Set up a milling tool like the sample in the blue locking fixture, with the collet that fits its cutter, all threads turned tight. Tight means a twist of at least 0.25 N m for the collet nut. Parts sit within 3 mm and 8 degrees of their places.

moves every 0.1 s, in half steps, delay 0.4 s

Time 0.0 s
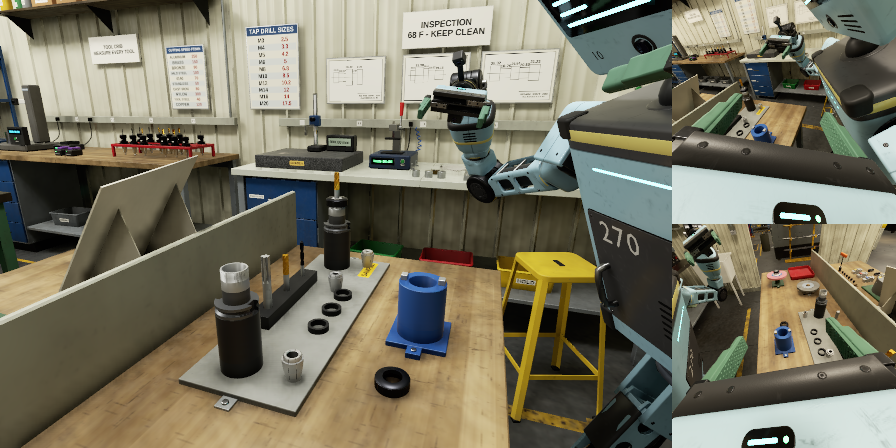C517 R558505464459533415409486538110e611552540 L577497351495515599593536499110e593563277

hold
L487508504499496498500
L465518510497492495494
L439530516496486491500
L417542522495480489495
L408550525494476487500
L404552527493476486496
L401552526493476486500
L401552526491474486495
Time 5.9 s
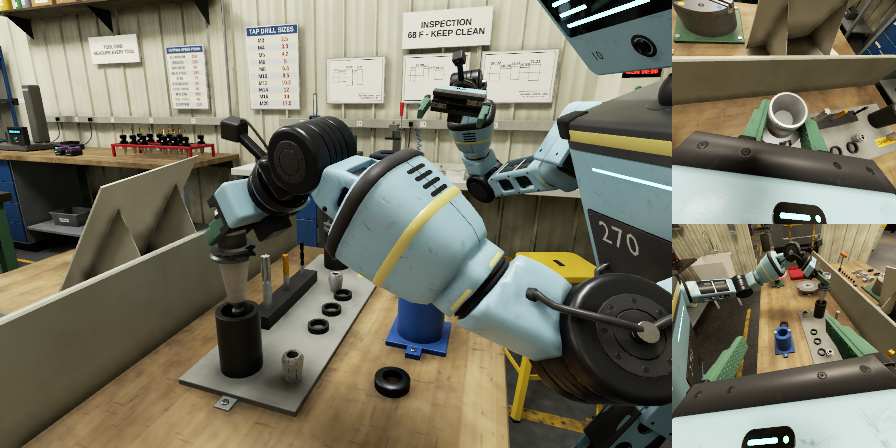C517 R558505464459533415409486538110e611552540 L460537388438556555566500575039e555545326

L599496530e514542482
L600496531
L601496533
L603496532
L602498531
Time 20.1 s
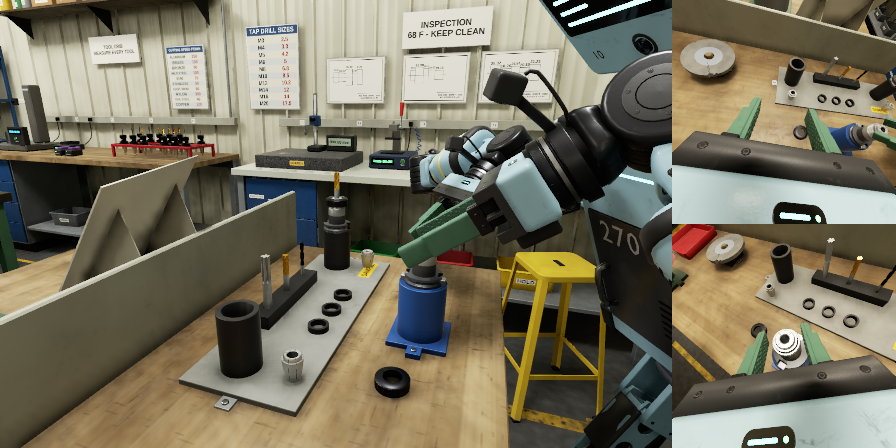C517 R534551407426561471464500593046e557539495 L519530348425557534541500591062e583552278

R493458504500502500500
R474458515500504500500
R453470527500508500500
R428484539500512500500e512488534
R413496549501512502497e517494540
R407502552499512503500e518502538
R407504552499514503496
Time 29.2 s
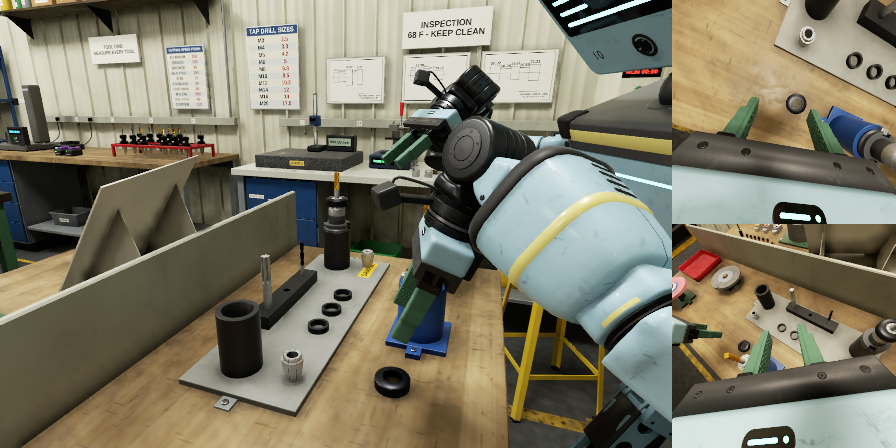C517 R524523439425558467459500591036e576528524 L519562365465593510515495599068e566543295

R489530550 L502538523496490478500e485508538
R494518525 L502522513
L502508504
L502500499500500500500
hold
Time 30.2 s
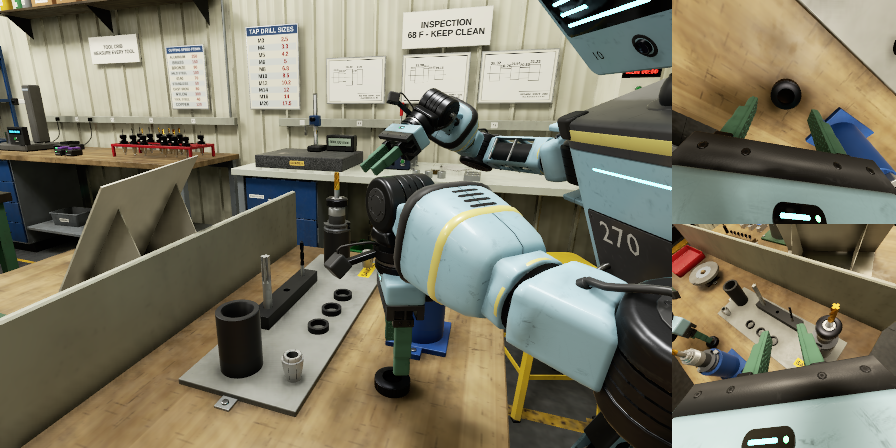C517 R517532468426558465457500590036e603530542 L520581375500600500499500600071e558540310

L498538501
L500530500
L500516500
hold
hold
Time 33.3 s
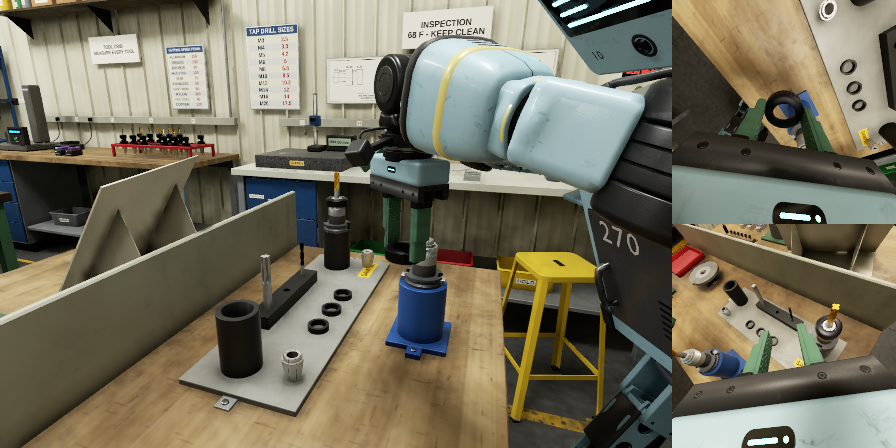C517 R517532468426558465457500590036e603530542 L523544383500600500453500588049e557505316

L539476575501468502500
L538496568500468500500
L527512551500476500500
L517518534500484500500
L507514514
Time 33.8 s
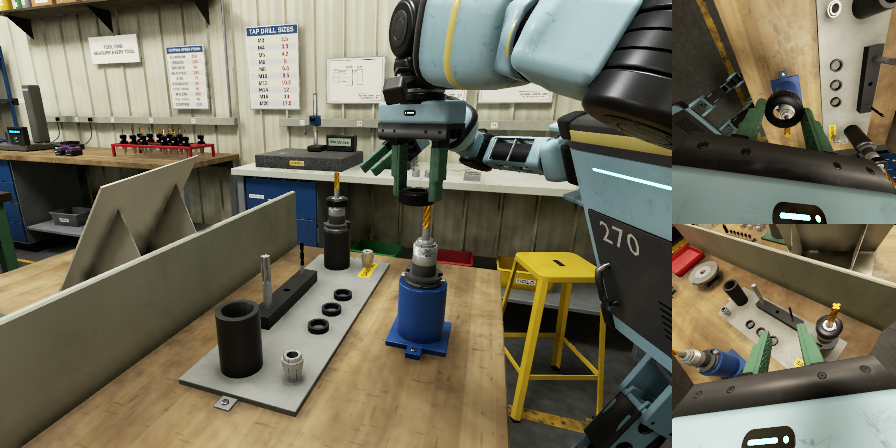C517 R517532468426558465457500590036e603530542 L530528396500600500428500569049e559491328

L504504503
hold
hold
L501522502
L499546503
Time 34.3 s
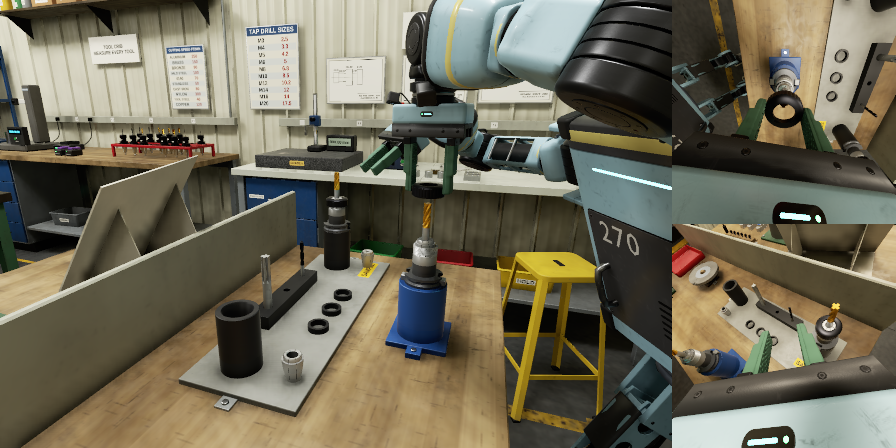C517 R517532468426558465457500590036e603530542 L536530408500600500416500554049e559490337

L499564503
L500570500
L502560499
L500544500
L500532500
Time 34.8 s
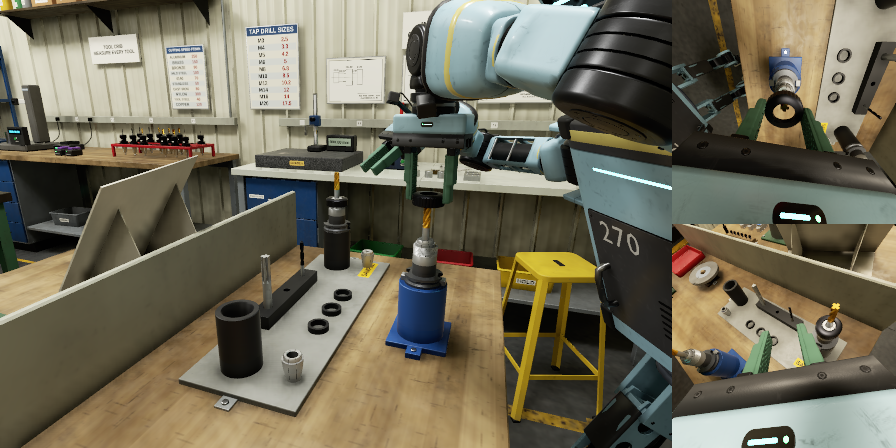C517 R517532468426558465457500590036e603530542 L536535409500600500416500554049e558492336

L500526500
L500514500
L500504500
L500502500
hold
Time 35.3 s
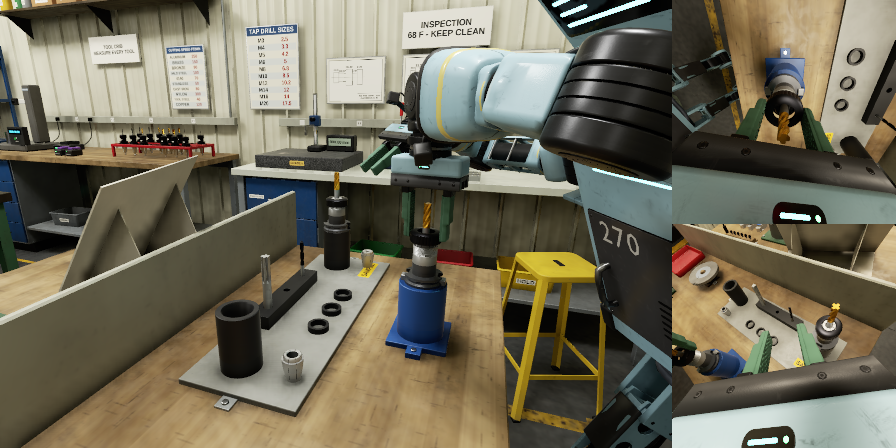C517 R517532468426558465457500590036e603530542 L536550409500600500416500554049e556499335

L500502500500506500500
L500502500500544500500
L500502500502586499500
L500502500502604499500
L500502500502608499500
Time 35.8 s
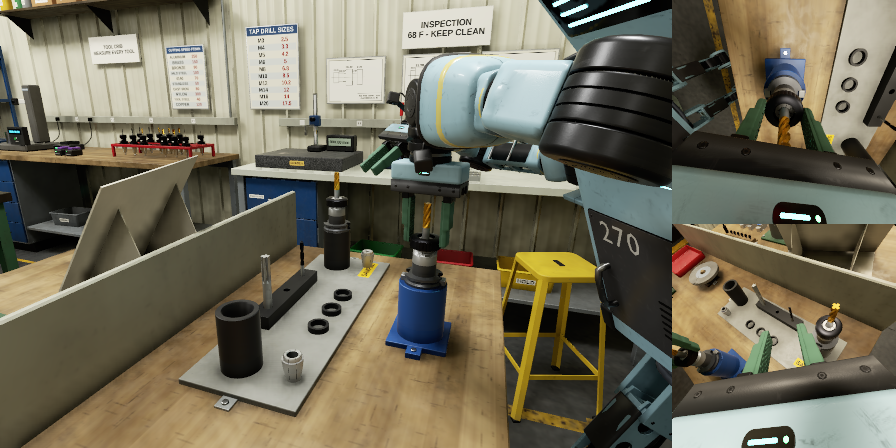C517 R517532468426558465457500590036e603530542 L536551408500600500416500554049e555500334

L500502500502608499500
L500502500501608497500
L500502500501608497500
L500502500502608499500
L500502500502606499500e497510499
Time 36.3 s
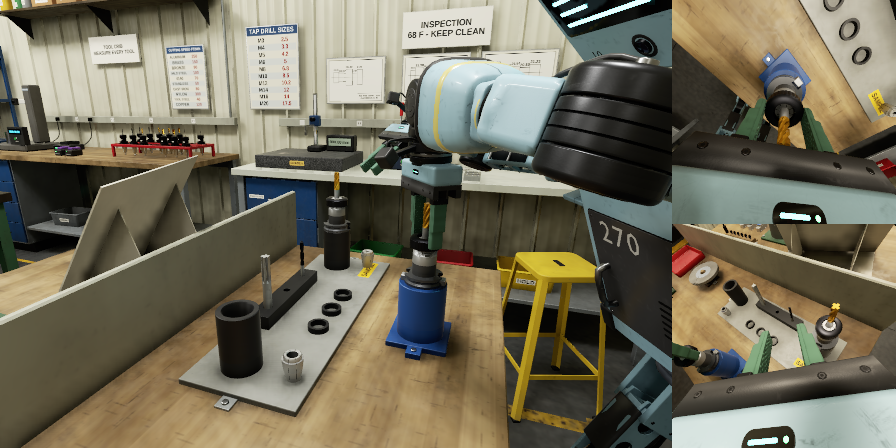C517 R517532468426558465457500590036e603530542 L536551408500600500483500599049e554503334

L500502500503606496500
L501502502503608496500
L501502502503608496500
L501502502503608496500
L501502502502608495500
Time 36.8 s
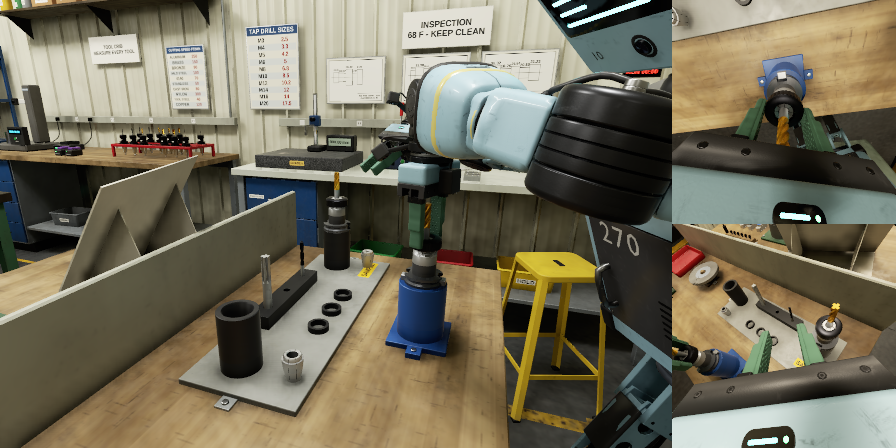C517 R517532468426558465457500590036e603530542 L536551408499600499574501567049e553507335

L501502502500606496500
L501502502500606496500
L503502501500608496500
L503504501500608496500e502492499
L502502499500606496500e504482498
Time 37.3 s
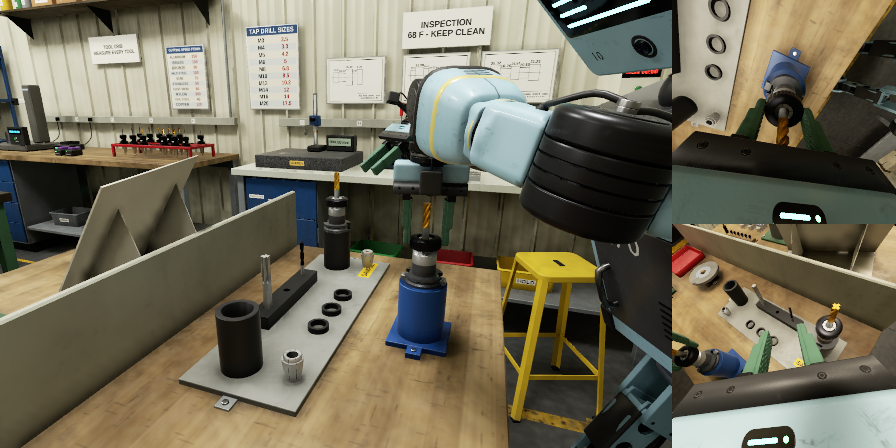C517 R517532468426558465457500590036e603531542 L536551408498600500596501472049e553511335

L500502500498606496500
L500502500496606497500
L500502500497606499500
L502502499497608499500
L500502500497608499500
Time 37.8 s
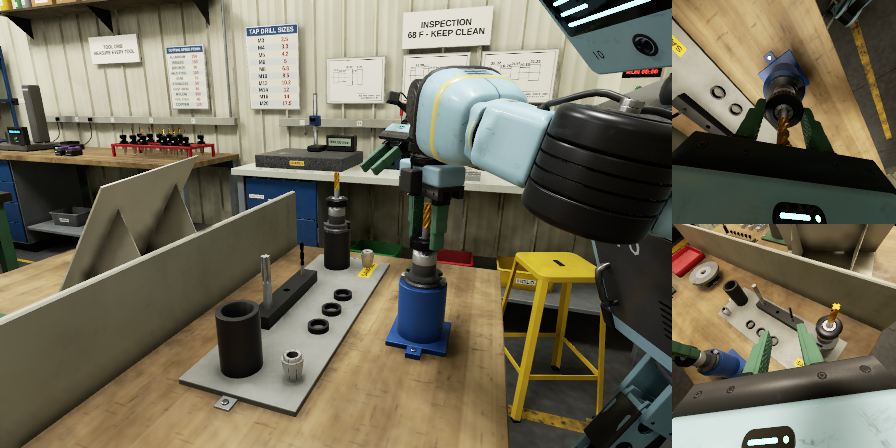C517 R517532468426558465457500590036e603530542 L536551408499600502527502404049e553511334

L500502500497606499500
L500502500500598500500
L500502500500562500500
hold
L500502500500504500500
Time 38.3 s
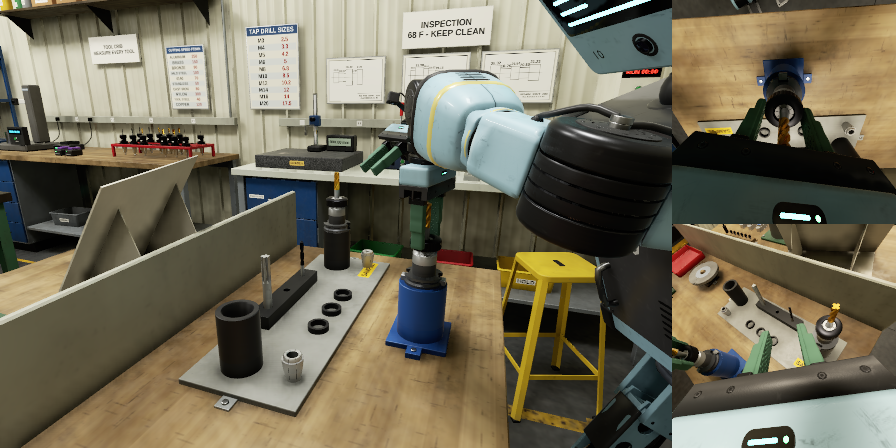C517 R517532468426558465457500590036e603530542 L536552408500600501433501426049e552513335

hold
hold
L500502500500500500511
hold
L500502500
